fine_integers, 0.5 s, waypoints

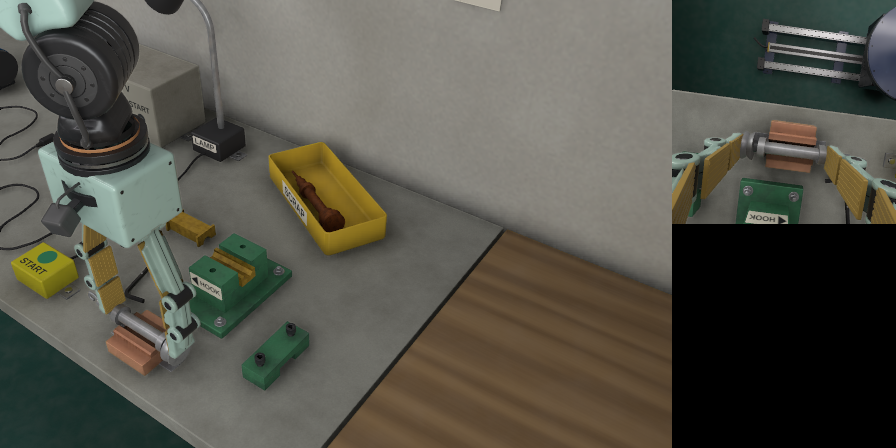R 608 382 864, 0 0 -100, -100 1 0, 110. Camera 1135 34 1482, -45 64 -62, 82 58 1
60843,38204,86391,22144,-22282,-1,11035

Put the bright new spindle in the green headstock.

60944,38913,92568,22130,-22299,15,10458
